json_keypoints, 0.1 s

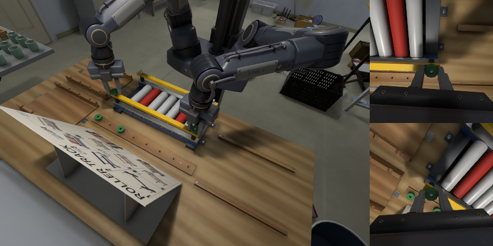R 549 -199 911, 0 0 -100, -66 75 0, 28. L 541 161 910, 0 0 -100, 3 100 0, 29. Camera 878 279 1372, -57 -27 -77, -50 86 7
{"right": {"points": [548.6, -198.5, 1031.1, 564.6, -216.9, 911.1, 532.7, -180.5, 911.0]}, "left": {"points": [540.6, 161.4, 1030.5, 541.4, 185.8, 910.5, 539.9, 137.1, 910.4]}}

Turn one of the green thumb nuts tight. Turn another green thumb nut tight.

{"right": {"points": [548.9, -197.8, 1031.5, 562.3, -213.2, 911.5, 535.7, -182.6, 911.5]}, "left": {"points": [540.6, 161.5, 1029.8, 541.2, 182.0, 909.8, 539.8, 141.2, 909.7]}}
